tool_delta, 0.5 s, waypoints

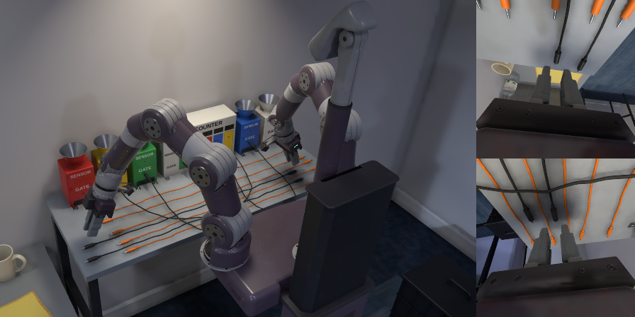R 273 1038 1516, 33 92 21, -57 2 82, 21. L -360 1039 1095, -32 92 -22, 54 -1 -84, 20. Base. Camera 1907, 4 57 82, 100 -7 0

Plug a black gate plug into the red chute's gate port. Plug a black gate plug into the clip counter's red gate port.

R502501504500499502500 L499500505500499498500 B500500500
